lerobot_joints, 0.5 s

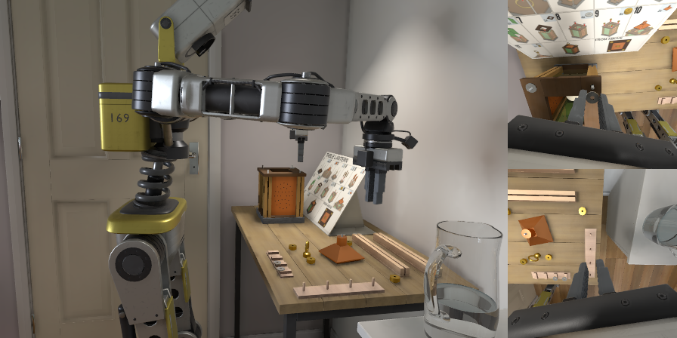R joints 86 26 -87 74 -94 90 25, 535 -138 1015, 0 0 -100, 38 -92 0, 16. L joints 82 70 -78 84 -93 94 5, 455 442 1040, 0 0 -100, -15 -99 0, 21. Torso joints 490. Base. Camera 219 -959 1199, 4 99 -14, 100 -4 2
{"right_j1.pos": 85.7, "right_j2.pos": 26.2, "right_j3.pos": -86.6, "right_j4.pos": 73.5, "right_j5.pos": -94.0, "right_j6.pos": 90.2, "right_j7.pos": 24.6, "right_grip.pos": 14, "left_j1.pos": 82.0, "left_j2.pos": 69.6, "left_j3.pos": -78.4, "left_j4.pos": 84.3, "left_j5.pos": -92.9, "left_j6.pos": 93.8, "left_j7.pos": 5.4, "left_grip.pos": 19, "t1.pos": 489.7, "forward.pos": 0.0, "left.pos": 0.0, "turn_left.pos": 0.0}

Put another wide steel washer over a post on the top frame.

{"right_j1.pos": 85.7, "right_j2.pos": 26.2, "right_j3.pos": -86.6, "right_j4.pos": 73.5, "right_j5.pos": -94.0, "right_j6.pos": 90.2, "right_j7.pos": 24.6, "right_grip.pos": 14, "left_j1.pos": 80.3, "left_j2.pos": 69.4, "left_j3.pos": -78.9, "left_j4.pos": 84.1, "left_j5.pos": -93.4, "left_j6.pos": 91.6, "left_j7.pos": 5.5, "left_grip.pos": 14, "t1.pos": 489.6, "forward.pos": 0.0, "left.pos": 0.0, "turn_left.pos": 0.0}
